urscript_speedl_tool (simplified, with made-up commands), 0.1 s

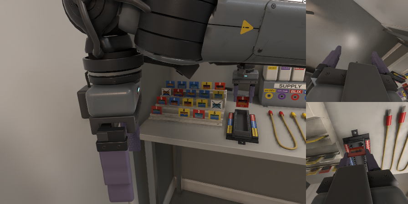R 369 306 822, 0 100 0, 93 0 -38, 49. L -48 176 239, 0 100 0, 2 0 100, 94. Base. Camera 397, -2 34 94, 100 6 0

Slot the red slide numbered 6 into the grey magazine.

right: speedl(in_tool([0.003, 0.002, 0.030, 0.00, 0.00, 0.00]), a=5)
right: rq_move(128)
left: speedl(in_tool([0.000, 0.000, 0.000, 0.00, 0.00, 0.00]), a=5)
left: rq_move(0)
set_base([0.000, 0.000, 0.00])
